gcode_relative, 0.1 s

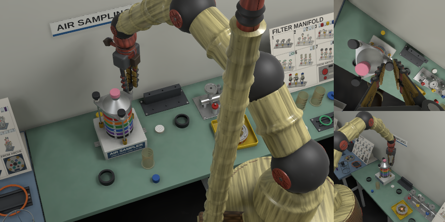R 604 433 259, 0 0 -100, 83 -56 0, 26. Base. Camera -508 321 1500, 62 -1 -78, -2 -100 1

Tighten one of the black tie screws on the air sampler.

G91 G1 X0.0 Y0.0 Z0.0 A0.0 B0.0 C0.0 S40.6
